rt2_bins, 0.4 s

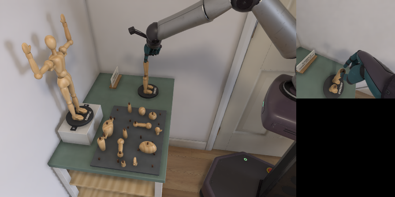R 724 15 207, 24 8 -97, 36 -93 2, 8, tips 15 31 124, 15 63 125, 6 44 73, -10 40 64, -22 40 58. Camera 218 763 745, 41 -62 -67, -84 -55 -1

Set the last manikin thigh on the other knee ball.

0 129 128 137 128 128 128 236 128 128 128 128 128 128 128 127 128 128 128 129 128 128 129
